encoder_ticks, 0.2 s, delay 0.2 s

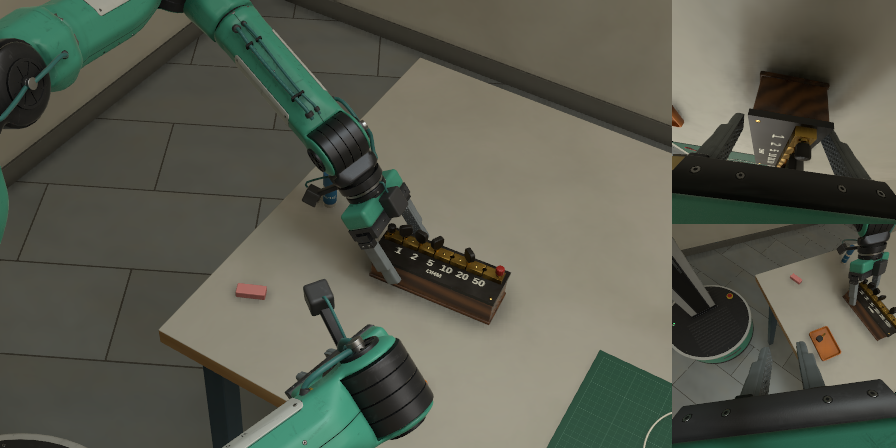R joints 85 9 -76 69 -59 89 -94, 579 106 1066, -48 47 -74, 47 85 24, 30. L joints 19 83 -42 109 57 -38 31, 553 503 842, 59 -6 -81, 10 100 0, 92. Torso joints 632. Camera 815 -473 1942, -25 65 -72, 92 38 2
3013,2154,1182,2839,1378,3058,976,30,2261,2993,1575,3293,2693,1616,2405,92,632

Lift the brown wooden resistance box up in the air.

3013,2155,1182,2839,1378,3058,976,30,2258,2964,1571,3269,2673,1620,2400,92,632
